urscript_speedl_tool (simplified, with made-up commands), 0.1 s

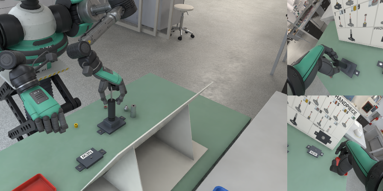R -222 505 568, 7 100 4, 76 -3 -64, 11, tips 17 28 106, 18 65 108, 7 43 74, -10 41 66, -21 39 59. L -82 538 776, 0 100 -2, -97 -1 -25, 30, tips 15 -24 124, 23 -69 126, 6 -69 125, -10 -41 66, -22 -39 59. Base. Camera 656, 3 55 84, 100 -6 0

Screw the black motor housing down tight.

right: speedl(in_tool([0.000, 0.000, 0.000, 0.00, 0.00, 0.00]), a=5)
right: rq_move(225)
right: set_thumb([0.000, 0.000, 0.000])
right: set_index([0.000, 0.000, 0.000])
right: set_middle([0.000, 0.000, 0.000])
right: set_ring([0.000, 0.000, 0.000])
right: set_little([0.000, 0.000, 0.000])
left: speedl(in_tool([0.000, 0.004, 0.005, 0.02, 0.02, -2.24]), a=5)
left: rq_move(191)
left: set_thumb([0.000, 0.000, 0.000])
left: set_index([0.000, 0.011, 0.000])
left: set_middle([0.000, 0.000, 0.000])
left: set_ring([0.000, 0.000, 0.000])
left: set_little([0.000, 0.000, 0.000])
set_base([0.000, 0.000, 0.00])
